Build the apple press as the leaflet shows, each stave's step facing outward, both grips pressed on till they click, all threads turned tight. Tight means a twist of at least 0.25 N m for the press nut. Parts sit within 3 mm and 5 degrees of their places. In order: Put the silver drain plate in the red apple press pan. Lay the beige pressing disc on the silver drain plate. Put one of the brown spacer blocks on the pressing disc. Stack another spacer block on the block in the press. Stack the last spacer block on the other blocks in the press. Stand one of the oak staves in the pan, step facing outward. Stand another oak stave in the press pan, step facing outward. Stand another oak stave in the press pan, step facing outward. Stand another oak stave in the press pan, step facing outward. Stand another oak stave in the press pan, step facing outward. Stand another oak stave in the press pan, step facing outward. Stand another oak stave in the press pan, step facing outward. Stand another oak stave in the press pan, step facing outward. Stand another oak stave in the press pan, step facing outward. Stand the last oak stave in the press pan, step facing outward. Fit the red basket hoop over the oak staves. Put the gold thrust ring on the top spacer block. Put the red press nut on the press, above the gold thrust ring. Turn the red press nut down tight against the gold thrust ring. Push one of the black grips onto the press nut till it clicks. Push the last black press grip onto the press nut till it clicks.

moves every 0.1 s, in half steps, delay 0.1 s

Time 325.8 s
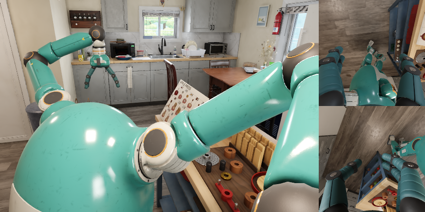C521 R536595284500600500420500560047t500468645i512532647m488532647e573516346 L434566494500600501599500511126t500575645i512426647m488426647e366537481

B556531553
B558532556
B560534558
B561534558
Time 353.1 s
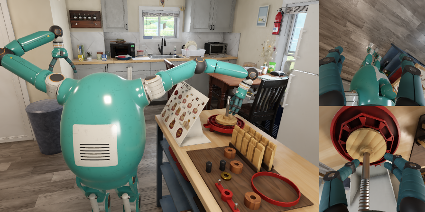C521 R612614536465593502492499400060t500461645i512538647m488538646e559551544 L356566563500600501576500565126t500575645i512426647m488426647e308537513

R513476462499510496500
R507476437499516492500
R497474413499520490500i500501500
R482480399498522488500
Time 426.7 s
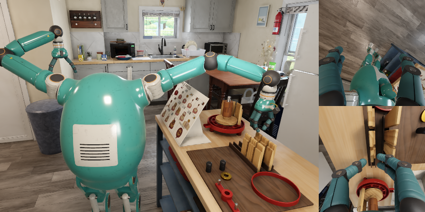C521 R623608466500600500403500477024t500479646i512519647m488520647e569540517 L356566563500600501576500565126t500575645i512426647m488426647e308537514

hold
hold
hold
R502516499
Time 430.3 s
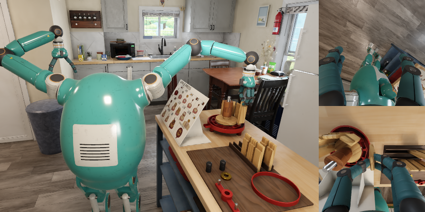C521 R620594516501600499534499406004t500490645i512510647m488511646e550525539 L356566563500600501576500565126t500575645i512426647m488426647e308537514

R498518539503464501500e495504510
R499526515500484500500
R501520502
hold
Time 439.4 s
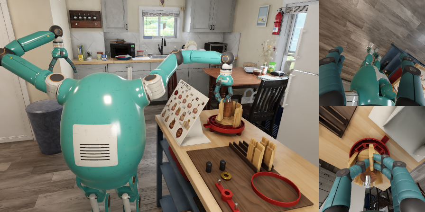C521 R594596532501600500421501561004t500489644i512510646m488510646e528543566 L356566563500600501576500565126t500575645i512426647m488426647e308537513

R504494551502520499500
R506494544503518501500
R508494550501518502500
R509500560500520500500
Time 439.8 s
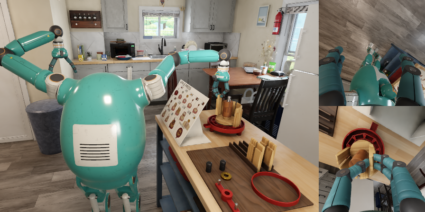C521 R595594546500600500433500574004t500489644i512510646m488510646e525546569 L356566563500600501576500565126t500575645i512426647m488426647e308537513

R507506563502522499500m500479489
R506518544502516499500
R504528520502508499500
R502520506
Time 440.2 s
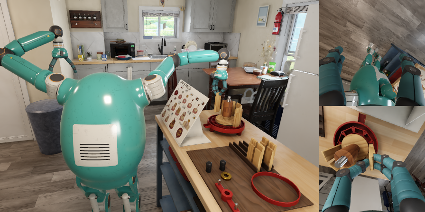C521 R596595558500600500444500583004t500489644i512510646m488509646e524549570 L356566563500600501576500565126t500575645i512426647m488426647e308537513

hold
R498500501500500500500
R500500500
hold
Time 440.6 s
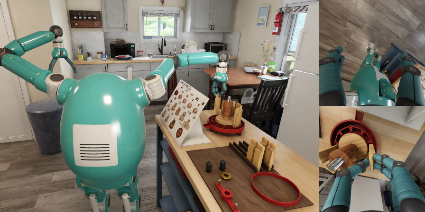C521 R597598559500600500445500584004t500489644i512510646m488509646e524550570 L356566563500600501576500565126t500575645i512426647m488426647e308537513

hold
hold
R502510493502500499500
R505520488504500501500
R505528490
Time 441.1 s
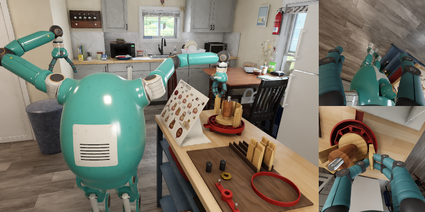C521 R597599558500600501445499584004t500489644i512510646m488509646e524550570 L356566563500600501576500565126t500575645i512426647m488426647e308537513

R505530494
R503528497
R501522497
R501520497
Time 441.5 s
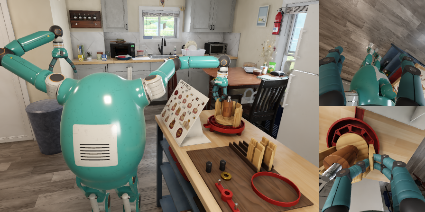C521 R598605557500600502445498584004t500489644i512510646m488509646e525553570 L356566563500600501576500565126t500575645i512426647m488426647e308537513

R501520497
hold
R500504500
hold
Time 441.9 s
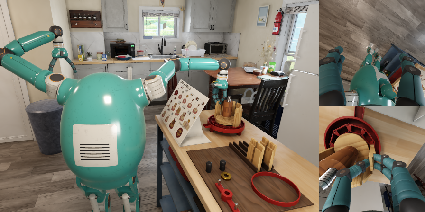C521 R598609556500600502445498584004t500489644i512510646m488509646e526555571 L356566563500600501576500565126t500575645i512426647m488426647e308537513

hold
Rt500514494i500489496m500489495
Rt500499500i500499500m500499500
Rt500498500i500501500m500501500
Rt500498500i500502500m500502500
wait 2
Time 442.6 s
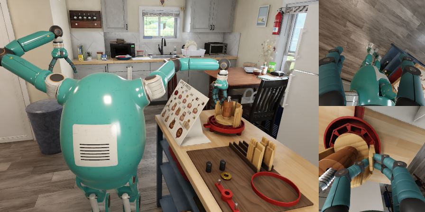C521 R598609556500600502445498584009t500486645i512511647m488511646e526555571 L356566563500600500576500565126t500575645i512426647m488426647e308537513

R500500500
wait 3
R500484500t500497500i500502500m500502500
R500466500
R498456492500498500500t500498500i500503500m500503500
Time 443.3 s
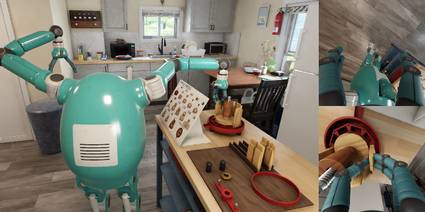C521 R598608556500600502445498584010t500485645i512513647m488513646e525554571 L356566563500600501576500565126t500575645i512426647m488426647e308537513

R496456480500494500500t500497500i500505500m500505500
R494462466500488500500t500496500i500506500m500506500
R492470454500484500500
R493480458500486500500
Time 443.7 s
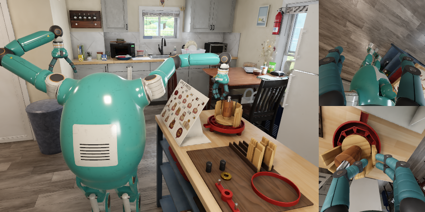C521 R597598552500600502441498581019t500481645i512517647m488517646e526549569 L356566563500600501576500565126t500575645i512426647m488426647e308537513

R497486463500486500500
R503490444498480501500t500499501
R509492417498472501500
R519498402500466500500
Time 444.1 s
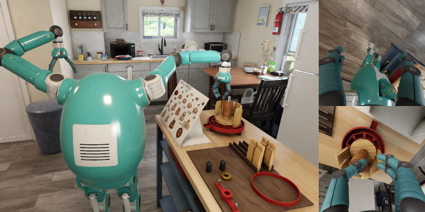C521 R596595542500600502432498573024t500479645i512520647m488520646e528546567 L356566563500600500576500565126t500575645i512426647m488426647e308537513

R528506397500464500500
R534512395498464501500
R536514396497464499500
R537514398499464498500
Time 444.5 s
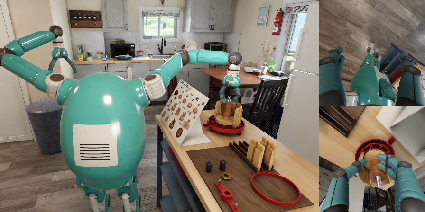C521 R602596520499600502415498553025t500479646i512520647m488520646e540541559 L356566563500600501576500565126t500575645i512426647m488426647e308537513

R536514396499464498500
R537516398497464499500
R537516398497464499500
R537516398499464498500
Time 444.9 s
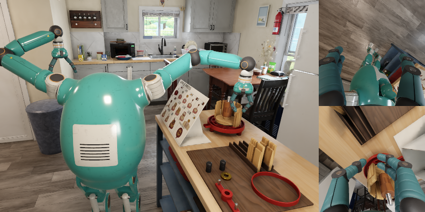C521 R610599497499600501404499528025t500479646i512520647m488520646e554539545 L356566563500600501576499565126t500575645i512426647m488426647e308537513

R536514396499464498500
R536514396499464498500
R536516396499466498500
R535518405499468498500
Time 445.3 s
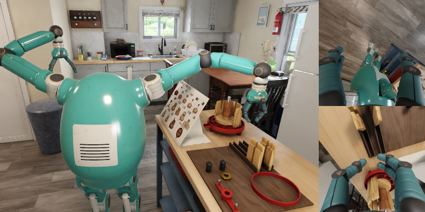C521 R618602475499600500400499500025t500479646i512520647m488520646e566540527 L356566563500600501576500565126t500575645i512426647m488426647e308537513

R530520417499472498500
R522522443499480498500
R512524465499488498500
R506514486499494498500
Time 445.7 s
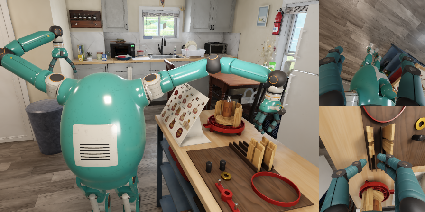C521 R625607457500600500402500480025t500479646i512520647m488520646e572543509 L356566563500600501576499565126t500575645i512426647m488426647e308537513

R501504496
hold
hold
hold
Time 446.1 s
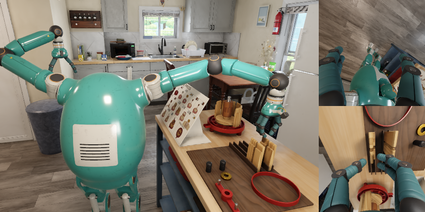C521 R625609455500600500403500477025t500479646i512520647m488520646e573544507 L356566563500600501576500565126t500575645i512426647m488426647e308537513

R500518500
R500536500t500505500i500496500m500496500
R500538500t500506500i500495500
R500528500t500506500i500495500m500496500
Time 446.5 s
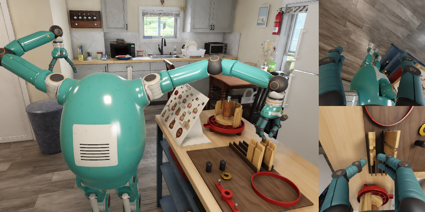C521 R625612455500600500403500477023t500480646i512519647m488519646e573544507 L356566563500600501576500565126t500575645i512426647m488426647e308537513

R500514500t500506500i500495500m500496500
R500504500t500506500i500495500m500496500
Rt500506500i500495500m500496500
Ri500495500m500495500
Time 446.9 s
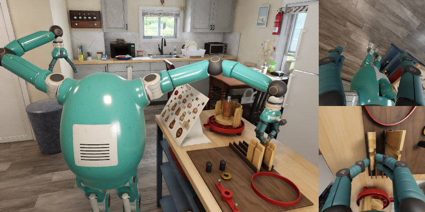C521 R625616455500600500403500477010t500487646i512513647m488514646e573544506 L356566563500600501576500565126t500575645i512426647m488426647e308537513

Rt500502499i500498499m500499500
Rt500512494i500491496m500492497
Rt500523487i500483492m500484493
Rt500529482i500477488m500478489
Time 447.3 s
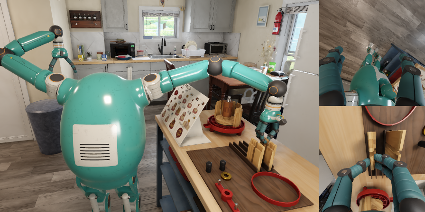C521 R625616455500600500403500477006t500490646i512512647m488512647e573544506 L356566563500600501576500565126t500575645i512426647m488426647e308537513

R500498500
R500484500
R500466500
R499456504
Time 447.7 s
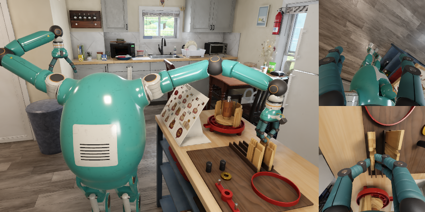C521 R625614455500600500403500477004t500491645i512511646m488512646e573544506 L356566563500600501576500565126t500575645i512426647m488426647e308537513

R495454512500502500500
R488462529500506500500
R480472550500510500500
R472480576500514500500
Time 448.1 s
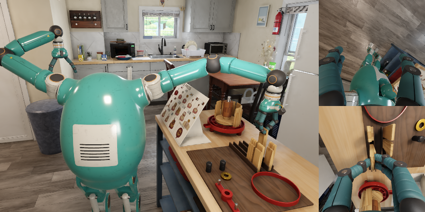C521 R624605459501600500402500480004t500491645i512511646m488512646e572542511 L356566563500600501576500565126t500575645i512426647m488426647e308537513

R465482593500516500500
R461484601501518502500
R461486601501518502500
R461486603501518502500
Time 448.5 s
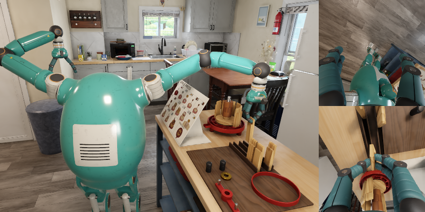C521 R616601480501600500400501493004t500491645i512511646m488512646e564539529 L356566563500600501576500565126t500575645i512426647m488426647e308537513

R461486601501520502500
R459486603501520502500
R459486603500518500500
R459486603500518500500e433512567
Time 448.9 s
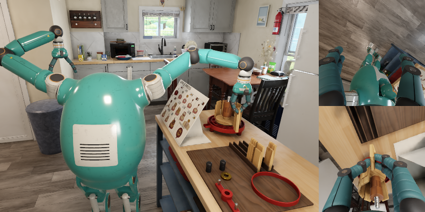C521 R607598502501600500400501507004t500491645i512511646m488512646e551537547 L356566563500600501576500565126t500575645i512426647m488426647e308537513

R461486601501518502500
R461488603501518502500
R461486603501518502500
R461486601501518502500t500526485m500478489
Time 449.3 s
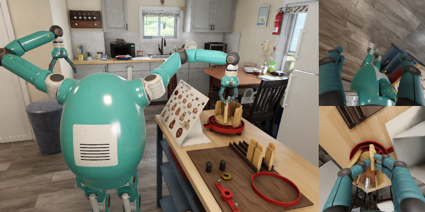C521 R598596524501600499402501521004t500491645i512511646m488512646e536540561 L356566563500600501576500565126t500575645i512426647m488426647e308537513

R460488599502518499500
R467496586502516499500
R474506569501512502500
R484520541501508502500
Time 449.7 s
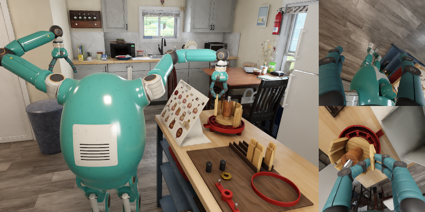C521 R590594545501600500406501533004t500491645i512511646m488512646e521543569 L356566563500600501576500565126t500575645i512426647m488426647e308537513

R493528519
R500520506
R500506500
hold
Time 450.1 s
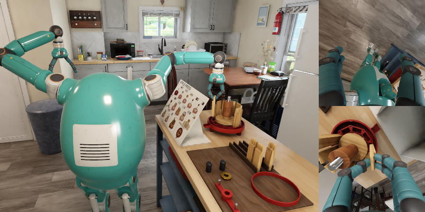C521 R589598549500600500407500536004t500491645i512511646m488512646e518546571 L356566563500600501576500565126t500575645i512426647m488426647e308537513

hold
hold
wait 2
R508508498501502502500
R513518494501504504500
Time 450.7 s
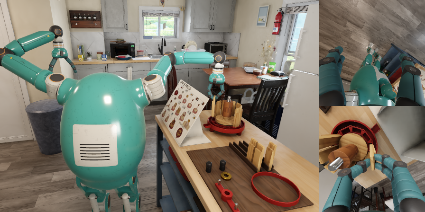C521 R589598549500600500407500536004t500491645i512511646m488512646e518546571 L356566563500600501576500565126t500575645i512426647m488426647e308537513

R511528494
R508530498503502501500
R504526499
R502522499
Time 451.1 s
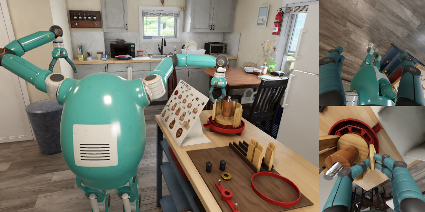C521 R591604548498600502407497538004t500491645i512511646m488512646e521548571 L356566563500600501576500565126t500575645i512426647m488426647e308537513

R502522499
R501520497
R501512497
hold
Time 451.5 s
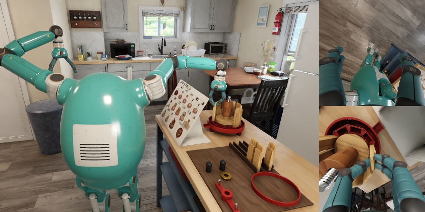C521 R591609547498600502407497538004t500491645i512511646m488512646e522551571 L356566563500600501576500565126t500575645i512426647m488426647e308537513

hold
Rt500514494i500488495m500488495
Rt500499500i500499500m500499500
R501502502t500499500i500501500m500501500
Rt500498500i500503500m500503500
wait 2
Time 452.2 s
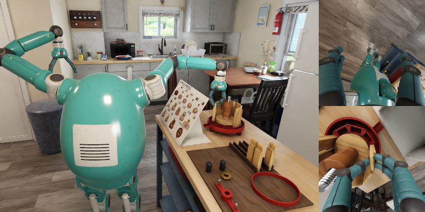C521 R591609547498600502407497538009t500488646i512513647m488514646e522551571 L356566563500600500576500565126t500575645i512426647m488426647e308537513

Rt500499499
Ri500499500m500499500
Rm500498500
hold
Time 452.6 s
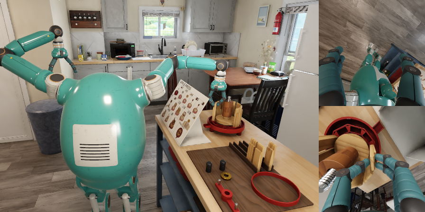C521 R591609548498600502407498538011t500487645i512514647m488515646e522551571 L356566563500600501576500565126t500575645i512426647m488426647e308537513

R498500501m500499500
hold
hold
hold
R500482500t500498500i500502500m500502500
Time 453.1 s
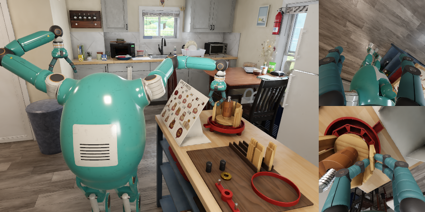C521 R591609548498600502407498538010t500487645i512514647m488514646e522551571 L356566563500600501576500565126t500575645i512426647m488426647e308537513

R501466497
R500462487500498500500t500497501i500502500
R501466470500494500500t500495501i500504500m500504500
R503478444500490500500t500494501i500505500m500505500
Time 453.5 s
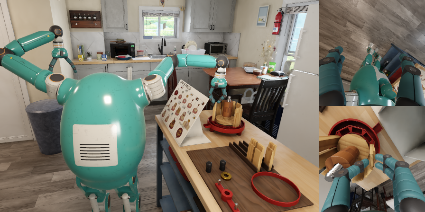C521 R591603547498600502407498537014t500485645i512515647m488515646e522548570 L356566563500600501576500565126t500575645i512426647m488426647e308537513

R505490423498486501500
R506500406497484499500
R507506395499482498500
R507506389500480500500
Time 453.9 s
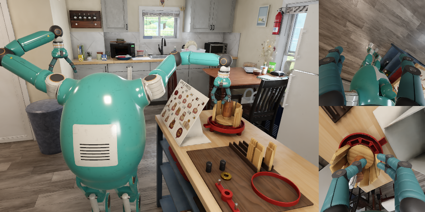C521 R592600531498600501404498528024t500479646i512520647m488520646e528544567 L356566563500600501576500565126t500575645i512426647m488426647e308537513

R506506387500480500500
R511506389499480498500
R515506390497480499500
R522506390497480499500
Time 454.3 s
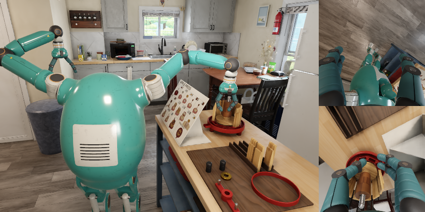C521 R594602507499600501401499513024t500479646i512520647m488520646e541540558 L356566563500600501576500565126t500575645i512426647m488426647e308537513

R527508395499480498500
R532508395499480498500
R536506396499480498500
R538506396499480498500
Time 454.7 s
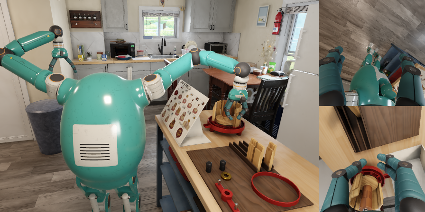C521 R599603483499600501400499498024t500479646i512520647m488520646e556538542 L356566563500600501576500565126t500575645i512426647m488426647e308537513

R537508398499480498500
R535512405497482499500
R532514416499484498500
R522518438499488498500
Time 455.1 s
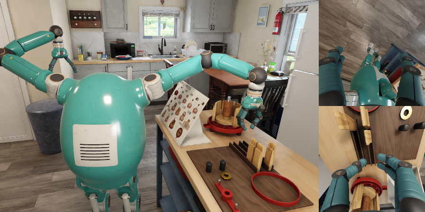C521 R608605461499600500401499483024t500479646i512520647m488520646e567539523 L356566563500600501576499565126t500575645i512426647m488426647e308537513

R513520462499494498500
R505514484
R503504495
hold
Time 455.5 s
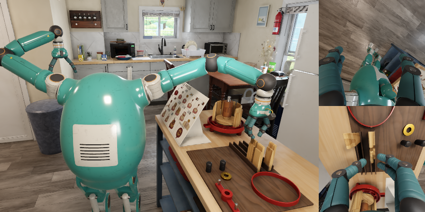C521 R611609451500600500403500478024t500479646i512520647m488520646e571541513 L356566563500600501576500565126t500575645i512426647m488426647e308537513

hold
hold
R500518500
R501534502t500505500i500496500m500496500
R501536502t500506500i500495500m500495500
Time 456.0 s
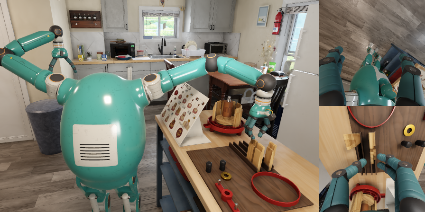C521 R611610451500600500403500478024t500479646i512520647m488520646e571542513 L356566563500600501576500565126t500575645i512426647m488426647e308537513

R500528500t500506500i500495500
R500516500t500506500i500495500m500495500
Rt500506500i500495500m500495500
Rt500506500i500495500m500495500
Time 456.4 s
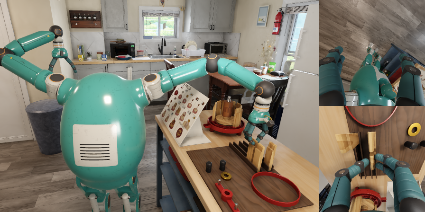C521 R611616451500600500402500478012t500486646i512515647m488515646e571542512 L356566563500600501576500565126t500575645i512426647m488426647e308537513

Rt500501500i500495500m500495500
Rt500507497i500495498m500496498
R500502500t500518491i500488494m500488494
Rt500528483i500481490m500481490
R500500500t500528482i500479489m500479489
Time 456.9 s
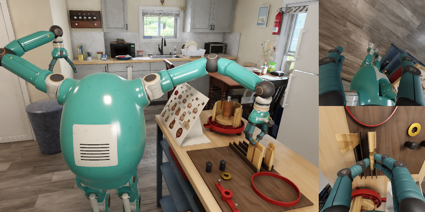C521 R612616451500600500403500478006t500489646i512511647m488512646e571542512 L356566563500600501576500565126t500575645i512426647m488426647e308537513

R500496500t500528483i500478489m500479490
R500482500t500527484
R501468502
R499456504
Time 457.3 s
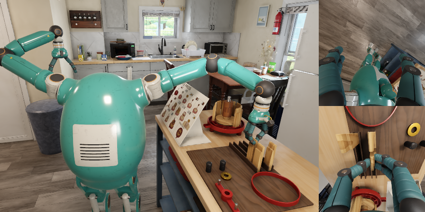C521 R611615451500600500402500478004t500491645i512511646m488511646e571542512 L356566563500600501576500565126t500575645i512426647m488426647e308537513

R497454511
R492462528
R486472549500498500500
R480478576
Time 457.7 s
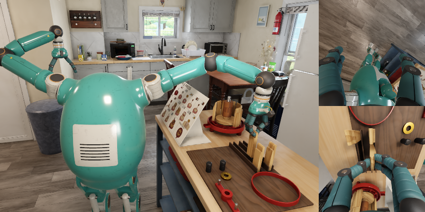C521 R611606454501600500403500478004t500491645i512511646m488511646e570540517 L356566563500600501576500565126t500575645i512426647m488426647e308537513

R474480596
R472482603
R470484604
R470484604501498502500e440496582
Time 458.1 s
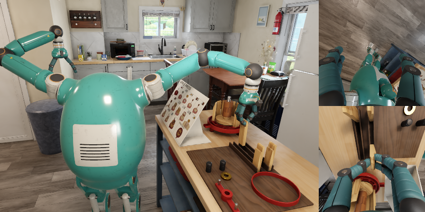C521 R605601474501600500403501477004t500491645i512511646m488511646e561537534 L356566563500600501576500565126t500575645i512426647m488426647e308537513

R470484604e441502573
R470484604e436506571
R470484604e432502564
R472484603501498502500e430504558
